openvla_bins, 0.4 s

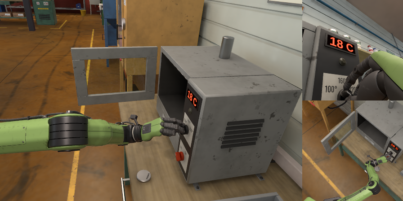R 105 102 756, 97 17 19, 25 -48 -84, 6, tips 14 35 124, 27 58 126, 3 54 125, -10 40 61. Camera 684, 5 -87 -48

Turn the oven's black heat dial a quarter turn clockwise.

128 128 128 172 113 132 0 128 128 128 128 128 128 128 128 128 128 129 125
